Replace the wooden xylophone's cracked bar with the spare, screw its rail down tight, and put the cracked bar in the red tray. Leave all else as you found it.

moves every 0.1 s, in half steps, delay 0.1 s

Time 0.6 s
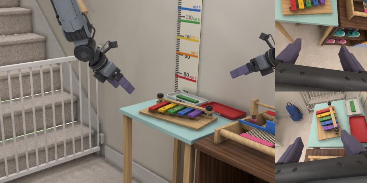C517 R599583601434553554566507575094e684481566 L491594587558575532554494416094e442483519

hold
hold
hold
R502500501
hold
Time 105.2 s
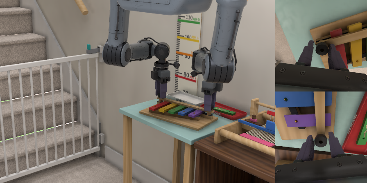C517 R583633638500600500546500589038e568566554 L534633681500600500543500410038e484568620

R501500498500386500500 L501502498501394498500
R500500500500386500500 L499498502500394500500
R499500502500386500500 L500498500500394500500
R500500500499386502500 L501500498500394500500
R500500500501386503500 L500500500500394500500
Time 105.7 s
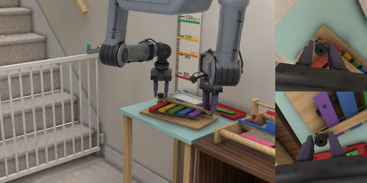C517 R583633638501600499442501581038e572567549 L534633681500600500599500490038e482567613

R500500500501386503500 L499500502500396500500
R500500500500386500500 L500500500500396500500
R500500500500386500500 L500500500500394500500
R500500500500386500500 L500500500500394500500
R500500500499386502500 L500500500500394500500
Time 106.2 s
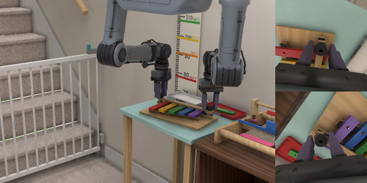C517 R583633638501600500404501473038e575567549 L534633681501600500552500585038e479566610

R502500501499386502500 L500500500500394500500
R502500501500388500500 L500500500500396500500
R500500500500386500500 L500500500500396500500
R500500500499386502500 L500500500500394500500
R500500500499386502500 L502500501500394500500
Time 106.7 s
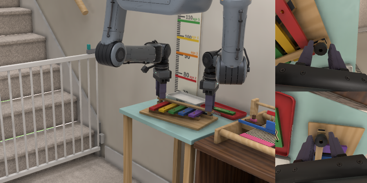C517 R583633637500600500480500402038e579566553 L534633680501600500454500589038e478566609

R500500500500386500500 L501500503500394500500
R500500500500386500500 L500500500499394502500e509504518
R500500500499386502500e536486530 L501500498499394502500
R502500501499386502500e518492518 L502500501500394500500
R500500500499388502500e503498506 L499500502500394500500
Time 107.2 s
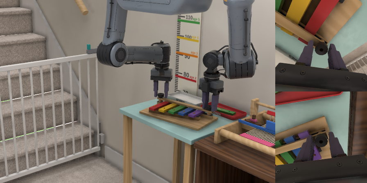C517 R583633638500600500572500430038e587564559 L534633681500600501402500517038e480567613

R496500498499386502500e499498502 L499500497498396499500
R500500500500386500500e500500500 L500500500500396500500
R502500501500390500500e505498503 L500500500500398500500
R500500500500424500500 L499500502500430500500
R500500500500470500500
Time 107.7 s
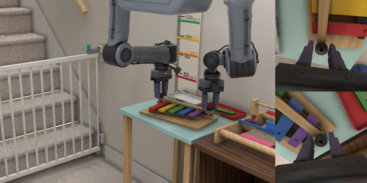C517 R583633638500600500596500527038e588563560 L534633681501600501430501428038e485568616

L500502500499496502500
hold
hold
R500500500500500500462 L500498500500502500462
hold
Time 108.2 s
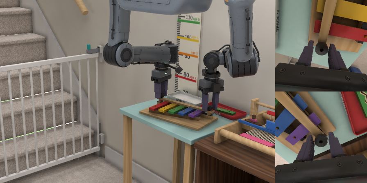C517 R583633638500600500595500533038e589562560 L534633681500600500434500425038e485568617

L500500500
hold
hold
hold
R500500500500504500500 L500500500500502500500
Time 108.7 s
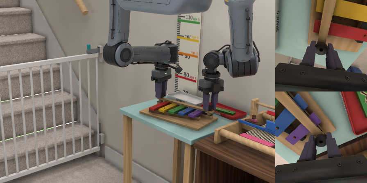C517 R583633637500600500595500533028e589562560 L534633681500600500434500425028e485568618

R500500500500536500500e477510488 L500500500500536500500
R500500500500576500500 L500500500500582500500
R500500500500598500500 L500500500500604500500
R500500500500602500500 L500500500500608500500
R500500500500602500500 L500500500500608500500
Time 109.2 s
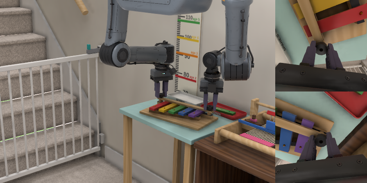C517 R583633638500600500594500466028e582565556 L534633681500600500401500487028e481567615

R500500500500604500500 L498500499500608500500
R500500500500604500500 L498500499500610500500
R498500499500602500500 L498500499500610500500
R499500497500602500500 L498500499500608500500
R499500497498602499500 L497500501500608500500
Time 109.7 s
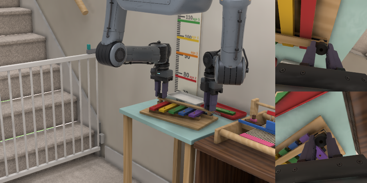C517 R583633638500600500524500403028e576567550 L534633681500600500438500579028e479566611

R498500499498602499500 L497500501500610500500
R500500500499604497500 L497500501502610501500
R500500500499604497500 L497500501502608501500
R500500500500602500500 L497500501500608500500
R500500500500600500500 L496500503500610500500
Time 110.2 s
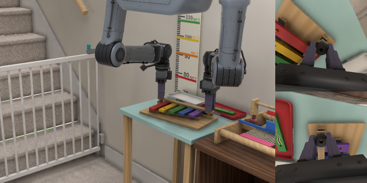C517 R583633638500600500432500427027e574568548 L534633680500600500537500593028e479566610

R498500499500600500500 L496500503502610501500
R500500500500602500500 L496500503503608499500
R500500500500602500500 L498500504503608499500
R500500500500602500500 L498500504500608500500
R500500500500602500500 L498500504500608500500
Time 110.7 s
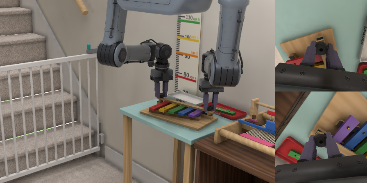C517 R583633637500600500400500506027e572568549 L534633680500600500597500526028e480567611

R500500500500602500500e487496520 L498500504502610501500
R500500500500602500500 L498500504502610501500
R500500500500600500500 L498500504502608501500
R500500500500600500500 L498500504502608501500
R500500500500602500500e494496512 L498500504500610500500e502502526
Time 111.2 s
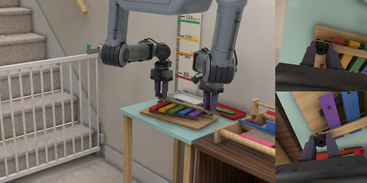C517 R583633637500600500449500586027e569567554 L534633680500600500571500430028e483568616

R500500500498598499500e502498501 L498500504502606501500e498500521
R500500500498566499500 L499500502502572501500
R500500500498526499500 L499500502500528500500
hold
hold
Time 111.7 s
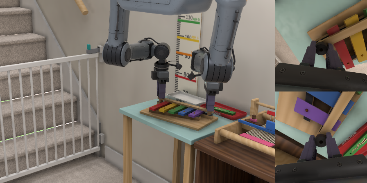C517 R583633637500600500506500600027e567566555 L534633680500600500515500401028e484568621

R500500500498500499511 L499500502500500500510
hold
hold
hold
hold
hold
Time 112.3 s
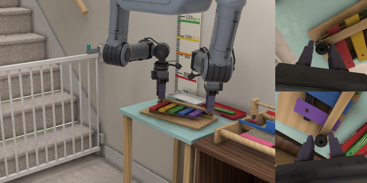C517 R583633638500600500506500600038e567566555 L534633681500600500515500401038e484568621

R500500500500496500500 L500500500500496500500
R500500500500460500500 L500500500500460500500
R500500500501414498500 L500500500502416501500
R501500498500390500500 L501500498502392501500
R501500498499384502500 L500500500501388498500
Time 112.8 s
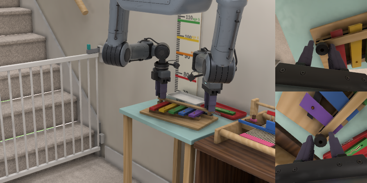C517 R583633637501600500463501593038e570567552 L534633681500600500555500416038e482568617

R500500500500384500500 L500500500501388498500
R500500500500386500500 L500500500500388500500
R500500500499386502500 L500500500500388500500
R502498501499386502500 L502498501500388500500
R500500500500386500500 L500498500500388500500
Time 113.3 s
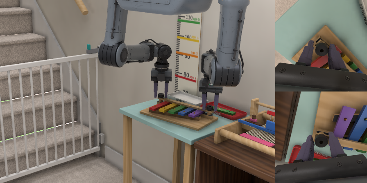C517 R583633637501600499402501519038e573568549 L534633681500600500600500499038e480567613

R500500500500386500500 L498500499502388501500
R500500500499386502500 L500500500502388501500
R500500500499386502500 L501500503501388498500
R502500501499384502500 L500500500501388498500
R500500500499384502500 L499500497500388500500
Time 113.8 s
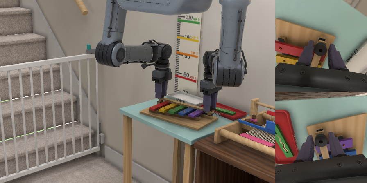C517 R583633637501600500448500414038e576567549 L534633681501600500537499593038e478566610

R499500502499386502500 L500500500500388500500
R500500500500386500500 L501500503500388500500
R500500500500386500500 L502500501500388500500
R500500500499386502500 L500500500500388500500
R499498502499386502500 L498500499500388500500e512504515
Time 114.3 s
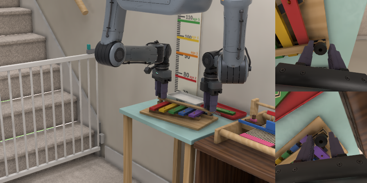C517 R583633637501600500544499410038e580566553 L534633681500600501444500583038e478566611

R500500500500386500500 L500500500500388500500
R503500499497386501500e535488525 L502500501500388500500
R503500499497386501500e512494515 L500500500500388500500
R497500501499386502500e502498505 L499500502500388500500
R498502499499388502500e518492509 L500500500500390500500
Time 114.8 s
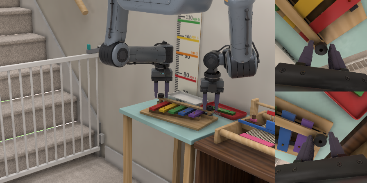C517 R583633638501600500600499499038e588563560 L534633681500600501401500489038e482567615

R503500499500424500500 L503500499500426500500
L502500501500472500500
R498500499500496500500
hold
R499500502500500500462 L499500502500502500462
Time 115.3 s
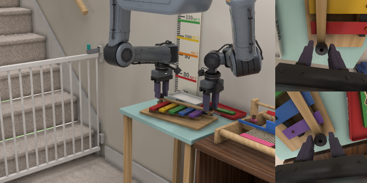C517 R583633637501600500585499553038e592562561 L534633681500600501421501438038e486568617

hold
R500500500
hold
hold
hold
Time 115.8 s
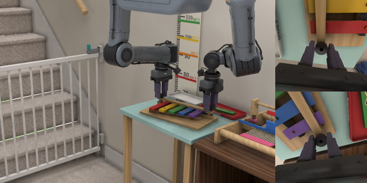C517 R583633637501600500585499553029e592562561 L534633681500600501421501439030e486568617

R500500500500504500500 L500500500500502500500
R500500500500538500500 L500500500500530500500
R500500500500580500500 L500500500500566500500
R500500500500602500500e453518473 L500500500500586500500
R500500500500606500500 L500500500499590502500
